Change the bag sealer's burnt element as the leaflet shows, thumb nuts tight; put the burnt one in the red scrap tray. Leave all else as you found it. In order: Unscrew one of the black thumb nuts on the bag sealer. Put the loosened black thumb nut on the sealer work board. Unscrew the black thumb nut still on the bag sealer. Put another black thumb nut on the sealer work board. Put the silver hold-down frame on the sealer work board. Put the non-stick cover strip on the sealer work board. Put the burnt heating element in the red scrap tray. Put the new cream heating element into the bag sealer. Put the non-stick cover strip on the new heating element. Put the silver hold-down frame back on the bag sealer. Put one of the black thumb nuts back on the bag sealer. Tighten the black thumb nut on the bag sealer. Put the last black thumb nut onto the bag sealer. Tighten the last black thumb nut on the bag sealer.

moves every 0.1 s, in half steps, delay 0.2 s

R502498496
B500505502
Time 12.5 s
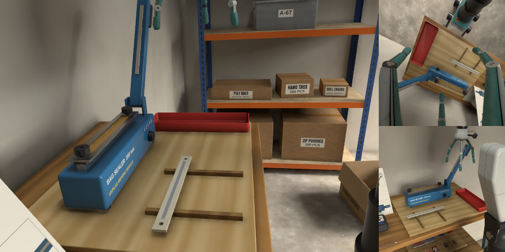C521 R505509435500600500479500402175t500404700i583548700m417548700e560418502

B500518506
B500534510
B501544513
B501544513
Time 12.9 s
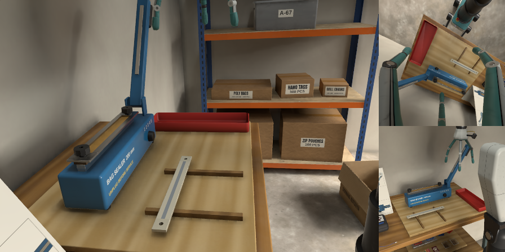C521 R504509432500600499480499402175t500404700i583548700m417548700e558418499

B501533510
B500515505
hold
hold
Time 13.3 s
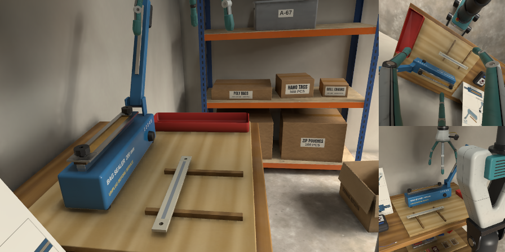C521 R498508405501600502484502401175t500404700i583548700m417548700e550418478

hold
hold
hold
hold
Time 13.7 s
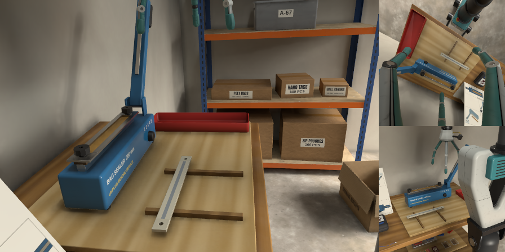C521 R499509413500600499483499401175t500404700i583548700m417548700e552419482

hold
R501498492
hold
hold
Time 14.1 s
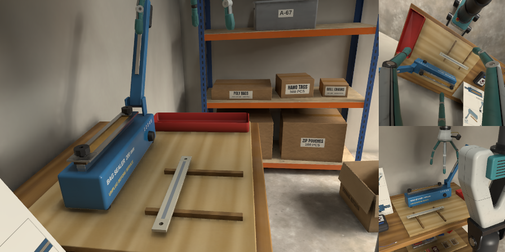C521 R499508409500600500484500401175t500404700i583548700m417548700e551418479

hold
hold
R495514491t500505500i495497500m505497500
R483534486500502500500t500511500i491495500m509495500
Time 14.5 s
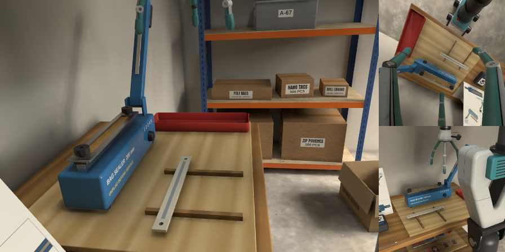C521 R499509410500600500484500401175t500404700i583548700m417548700e551418480

R466562475t500512500i490494500m510494500
R451580467500504500500t500511500i491495500m509495500
R434592455500504502500t500511500i490495500m510495500
R423594444500506502500t500511500i491495500m509495500
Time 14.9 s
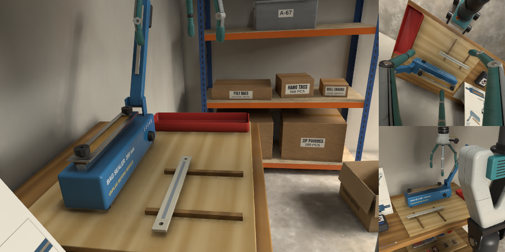C521 R494517407501600500482500402151t500418700i571541700m429541700e545422476

R412586433500506502500t500511500i491494500m509494500
R405576426500506502500t500511500i491494500m509494500
R400560420t500511500i490494500m510494500
R398548417500504502500t500511500i490495500m510495500
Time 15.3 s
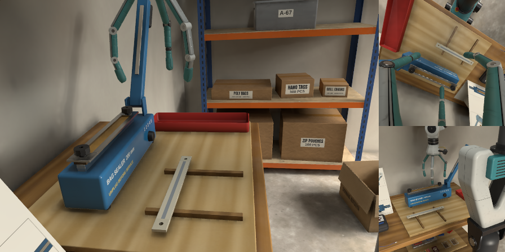C521 R482531399501600500479500402126t500432700i560535700m440535700e536429467

R396536415500506502500t500511500i490495500m510495500
R398532415t500511500i490494500m510494500
R406530420500504504500t500512500i490494500m510494500
R419530430500504504500t500512500i490494500m510494500
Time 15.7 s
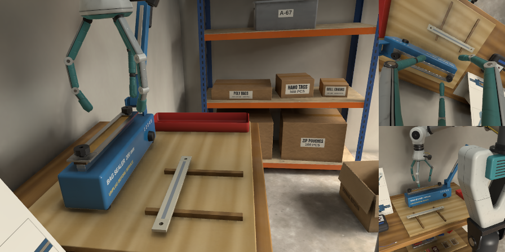C521 R464539385501600500477500403096t500447700i547528700m453528700e524440450

R443530450t500512500i490494500m510494500
R467530471t500512500i489494500m511494500
R485522486t500511500i489494500m511494500
Rt500506500i495497500m505497500
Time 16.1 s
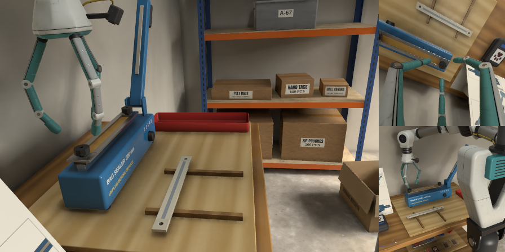C521 R451545374501600500475500403065t500463700i534520700m466520700e518451432

Rt500501500
Rt500509498i489494497m511494497
Rt500501500i497498500m503498500
hold
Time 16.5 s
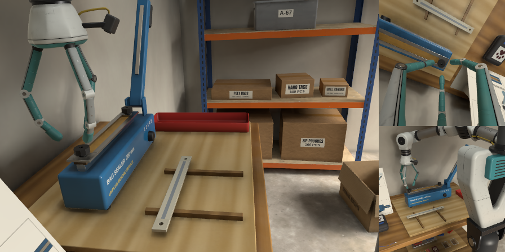C521 R450547373500600499475499403043t500473699i524514699m475514699e518454429

Ri504502501m496502501
hold
R504496496
R505496494
hold
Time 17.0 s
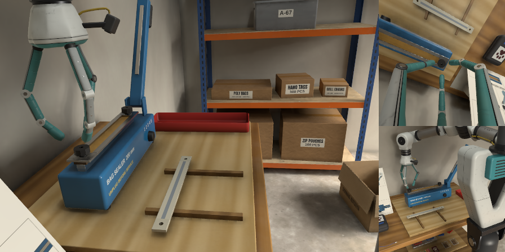C521 R450547374500600499475499403043t500472700i524514699m476514699e518454429

R502496496
hold
hold
R502514498502516500500
R502530498502532500500
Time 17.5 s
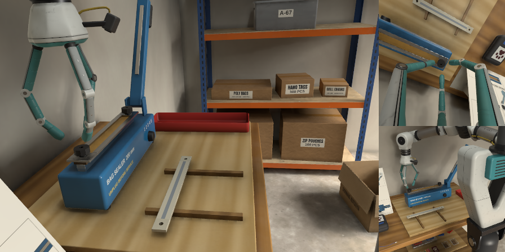C521 R450547373500600499475499403043t500472700i524514699m476514699e518454429

R502542498500544500500
R502540498500542500500
R502528500500530500500
hold
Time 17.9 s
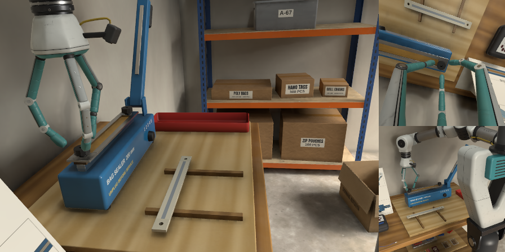C521 R450553373500600500455500410043t500472700i524514699m476514699e517457428

hold
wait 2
R502502496
R502504496
hold
